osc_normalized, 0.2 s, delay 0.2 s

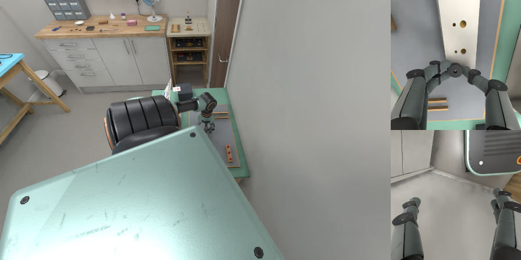R 184 -265 628, 3 -4 -100, 2 100 -4, 126, tips 0 -75 146, 12 74 147, -12 74 147. L 366 529 937, 0 0 -100, -86 52 0, 19, tips 0 19 145, 12 -17 147, -12 -17 146. Base. Head 65 54. Camera 83 68 1682, 25 53 -81, 90 -43 0

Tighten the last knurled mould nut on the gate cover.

[0.000, 0.000, 0.000, 0.000, 0.000, 0.000, -1.00, 0.000, 0.000, 0.000, 0.000, 0.000, 0.000, 0.000, 0.000, 0.000, 0.003, 0.003, 0.000, -0.002, 0.001, -0.689, 0.95, 0.000, 0.008, 0.004, 0.000, 0.000, 0.000, 0.000, -0.008, -0.002, 0.000, 0.000, 0.000, 0.000, 0.000]
